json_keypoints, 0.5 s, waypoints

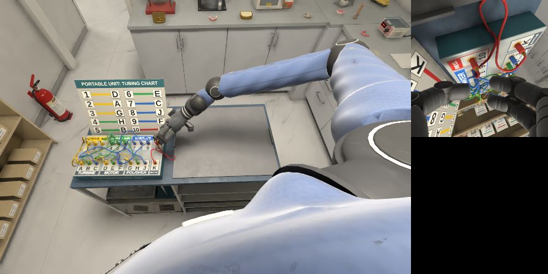R 652 -43 126, 12 77 -63, -80 45 39, 25, tips 0 -24 159, 15 23 160, -15 23 160. Base. Head -25 58. Camera 119 -37 905, 47 -22 -85, -43 -90 0
{"arm": {"points": [637.0, -134.8, 201.9, 669.5, -52.9, 117.4, 633.6, -32.8, 134.9], "thumb": [0.0, -24.4, 159.0], "index": [15.2, 23.0, 160.2], "middle": [-15.2, 22.6, 160.4]}, "base": [0.0, 0.0, 0.000], "head": [-0.441, 1.017]}

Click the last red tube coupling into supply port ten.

{"arm": {"points": [625.7, -101.5, 252.1, 668.6, -39.9, 153.1, 623.1, -1.5, 178.3], "thumb": [0.0, -34.4, 159.0], "index": [15.2, 33.0, 160.2], "middle": [-15.2, 32.6, 160.4]}, "head": [-0.439, 1.017]}
